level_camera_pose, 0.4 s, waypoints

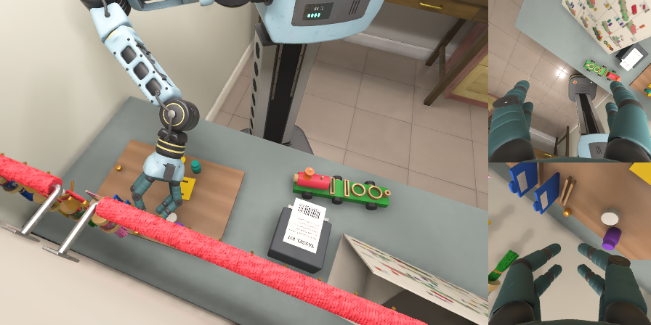R -190 572 210, -31 62 -72, 86 51 7, 24, tips 19 -20 131, 19 20 131, -19 20 131, -19 -20 131. L 522 201 286, 0 100 0, -97 0 -24, 112, tips 19 66 131, 19 -66 131, -19 -66 131, -19 66 131. Base. Camera 1463, 2 86 51, 100 -3 0
R453643302469562428586551507024t500500500i500500500m500500500r500500500 L630550321500600500403500476112t500500500i500500500m500500500r500500500 B500500500

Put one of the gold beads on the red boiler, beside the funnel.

R444651296490571430584544533024t500499500i500501500
